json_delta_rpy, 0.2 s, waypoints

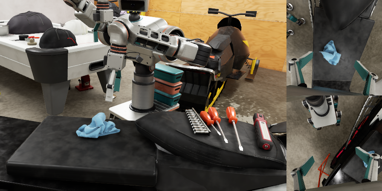R 418 77 1075, -3 0 -100, 0 100 0, 144. L 620 412 943, 15 0 -99, 76 64 11, 144. Camera 1188 1149 1340, -65 -65 -39, -72 70 4

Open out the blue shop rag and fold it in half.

{"right": {"position": {"x": -1.9, "y": -0.2, "z": -24.5}, "rotation": {"roll": 0.1, "pitch": -0.1, "yaw": 0.0}}, "left": {"position": {"x": -0.8, "y": 0.1, "z": -22.7}, "rotation": {"roll": 0.1, "pitch": -0.1, "yaw": 0.0}}}
